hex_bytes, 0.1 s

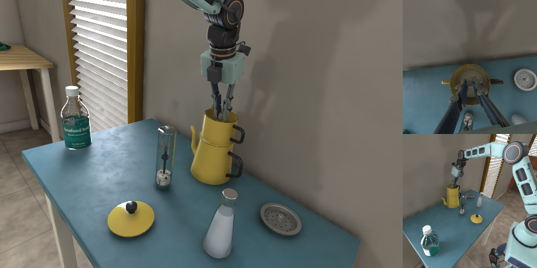R 96 243 636, 18 94 29, 83 1 -55, 16. Base. Camera 468, 6 45 89, 99 -14 0

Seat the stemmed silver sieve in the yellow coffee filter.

7E67F584C800800800FFF800800800
